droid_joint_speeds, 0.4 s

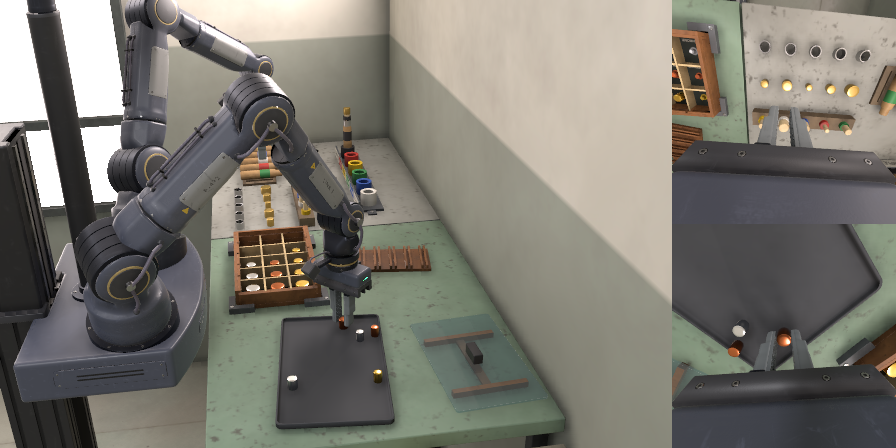R joints -23 53 -6 100 -25 36 -4, 450 -50 29, 0 0 -100, -71 71 0, 18. L joints 43 11 0 97 -17 58 -36, 324 518 185, 0 0 -100, 0 100 0, 14. Torso joints 577. Base. Camera 291 -1314 840, 11 90 -43, 99 -13 -3

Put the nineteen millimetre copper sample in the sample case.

[-0.05, -0.17, 0.04, 0.01, 0.04, 0.18, -0.01, 1.00, 0.00, 0.00, 0.00, 0.00, 0.00, 0.00, 0.00, 0.87, 0.000, 0.000, 0.000, 0.000]
